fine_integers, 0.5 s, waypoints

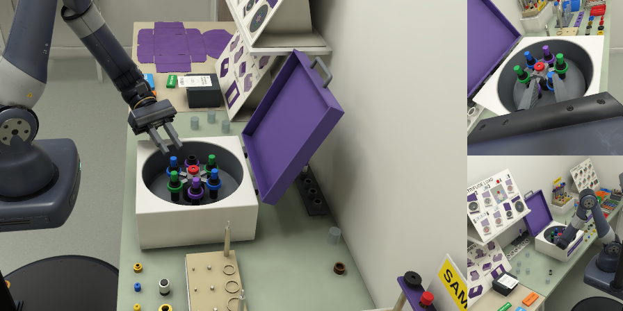R 421 -2 153, 45 -76 -46, -86 -51 0, 29. Base. Camera 400 -862 792, 16 78 -61, 99 -16 6
42104,-214,15257,20170,-11459,12186,2851,0,0,0

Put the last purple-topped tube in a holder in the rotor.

58689,10566,15556,19035,-11607,12473,2851,-8,-19,0
